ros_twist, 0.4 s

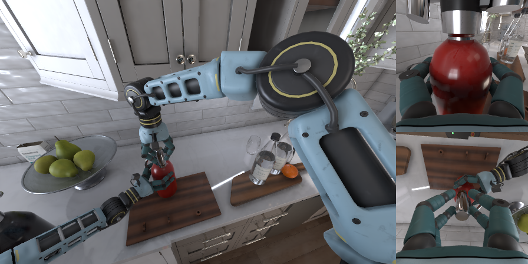R 485 22 324, 1 -1 -100, -7 100 -1, 21, tips 18 -19 131, 19 18 131, -19 20 131, -19 -20 131. L 545 31 163, 57 -82 1, -82 -57 0, 88, tips 19 50 132, 19 -55 131, -19 -58 131, -19 53 132. Base. Camera 138 -21 664, 78 -21 -60, -26 -97 0

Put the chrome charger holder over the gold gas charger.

right_twist: {linear: {x: 0.001, y: 0.002, z: 0.000}, angular: {x: 0.00, y: -0.01, z: 0.00}}
right_gripper: {position: 0.027}
right_thumb: {thumb_x: 0.000, thumb_y: -0.015, thumb_z: 0.000}
right_index: {index_x: 0.000, index_y: 0.016, index_z: 0.000}
right_middle: {middle_x: 0.000, middle_y: 0.015, middle_z: 0.004}
right_ring: {ring_x: 0.000, ring_y: -0.014, ring_z: 0.003}
left_twist: {linear: {x: 0.000, y: 0.000, z: 0.000}, angular: {x: 0.00, y: 0.00, z: 0.00}}
left_gripper: {position: 0.074}
left_thumb: {thumb_x: 0.000, thumb_y: 0.000, thumb_z: 0.000}
left_index: {index_x: 0.000, index_y: 0.000, index_z: 0.000}
left_middle: {middle_x: 0.000, middle_y: 0.000, middle_z: 0.000}
left_ring: {ring_x: 0.000, ring_y: 0.000, ring_z: 0.000}
cmd_vel: {linear: {x: 0.000, y: 0.000}, angular: {z: 0.000}}
